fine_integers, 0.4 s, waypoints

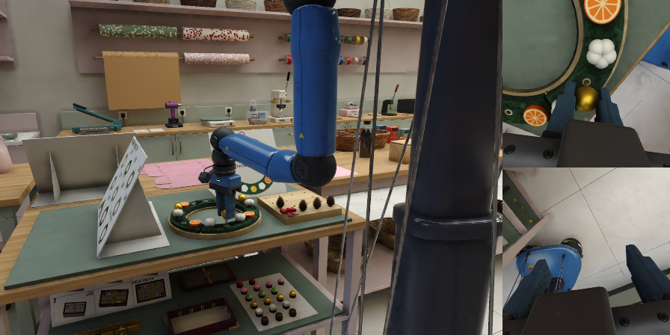R 554 -414 210, 0 0 -100, 0 -100 0, 94. L 309 401 83, 0 0 -100, -78 -63 0, 28. Base. Camera -683 404 466, 97 -8 -24, -9 -100 -1
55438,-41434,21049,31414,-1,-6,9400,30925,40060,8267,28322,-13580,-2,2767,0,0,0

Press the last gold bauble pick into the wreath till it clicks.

55436,-41445,21042,31415,-1,-3,9400,30913,39941,5365,28347,-13577,1,0,-10,-5,0
